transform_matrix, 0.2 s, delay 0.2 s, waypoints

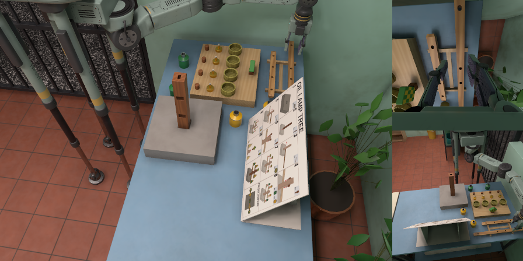R 883 212 106, -2 -1 -100, 100 -5 -2, 44. Base. Camera 681 -918 1033, -12 57 -82, 99 16 -4
matrix: 0.046 0.999 -0.016 0.883 0.999 -0.046 -0.007 0.212 -0.007 -0.015 -1.000 0.106; gripper: 0.044
base: 0.000 0.000 0.000

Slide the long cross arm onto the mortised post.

matrix: 0.014 1.000 -0.008 0.890 1.000 -0.014 0.001 0.218 0.001 -0.008 -1.000 0.087
base: 0.000 0.000 0.001
